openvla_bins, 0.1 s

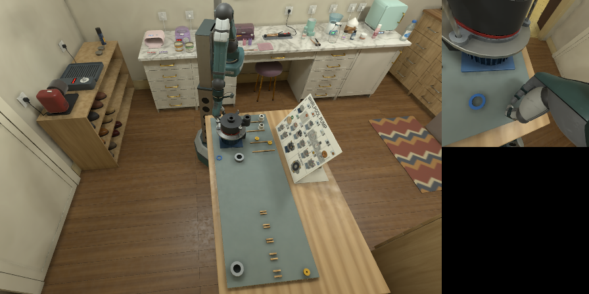R 11 -193 1434, 38 38 84, -58 81 -10, 6, tips 15 32 125, 15 62 126, 7 43 72. Base. Camera 1921, 0 -63 -78

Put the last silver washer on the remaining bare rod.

128 127 127 128 128 127 19 128 126 128 128 129 128 128 128 128 128 128 128
